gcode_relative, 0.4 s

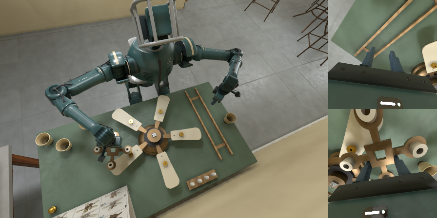R 426 -367 162, -1 -1 -100, -35 -94 1, 60. L 374 303 196, 0 0 -100, 57 -82 0, 40. Base. Camera 653 -261 1024, -36 25 -90, 37 92 11

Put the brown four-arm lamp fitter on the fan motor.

T1 G91 G1 X-4.8 Y111.0 Z18.3 A0.4 B-0.3 C10.2 S49.8
